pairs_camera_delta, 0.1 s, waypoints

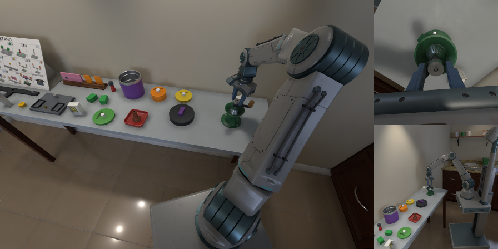R 250 -119 817, -1 63 78, -57 -64 51, 37. Base. Head -15 51. Camera 1514, 0 -63 -78

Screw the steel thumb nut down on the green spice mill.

position x=+0 y=+0 z=+0 rotation rx=+0.0 ry=-0.1 rz=-0.2 | base forward=+0 left=+0 turn_left=+0.0 | head pan=+0.1 tilt=-0.1
